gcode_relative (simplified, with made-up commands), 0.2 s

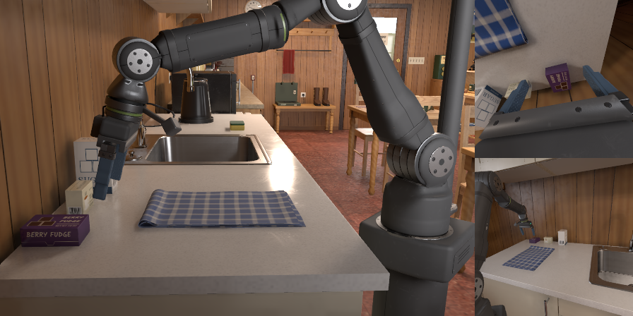R 628 -332 108, 18 -18 -97, 71 71 0, 110. Camera 1038 347 330, -72 -65 -23, -67 74 1

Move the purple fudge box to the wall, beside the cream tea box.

G91 G1 X-0.7 Y0.9 Z0.4
